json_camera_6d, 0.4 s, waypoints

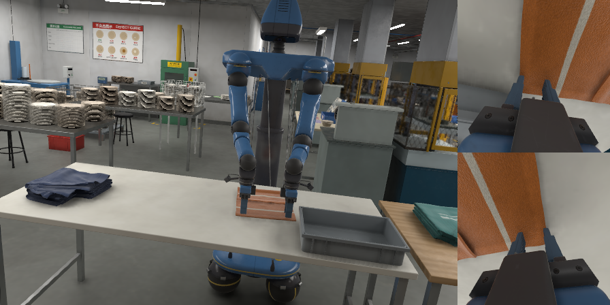R 69 260 1654, -8 96 25, -8 25 -97, 40. L 273 277 1654, -8 96 26, 8 -25 97, 40. Base. Camera 687, 8 -96 -25
{"right": {"position": [0.069, 0.260, 1.654], "rotation": [0.994, 0.094, -0.056, -0.078, 0.247, -0.966], "gripper": 0.040}, "left": {"position": [0.273, 0.277, 1.654], "rotation": [-0.994, -0.097, 0.058, 0.080, -0.250, 0.965], "gripper": 0.040}, "base": [0.000, 0.000, 0.000]}

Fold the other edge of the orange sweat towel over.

{"right": {"position": [0.068, 0.267, 1.654], "rotation": [0.994, 0.094, -0.056, -0.078, 0.246, -0.966], "gripper": 0.040}, "left": {"position": [0.272, 0.282, 1.653], "rotation": [-0.994, -0.097, 0.057, 0.080, -0.249, 0.965], "gripper": 0.040}, "base": [0.000, 0.000, 0.000]}
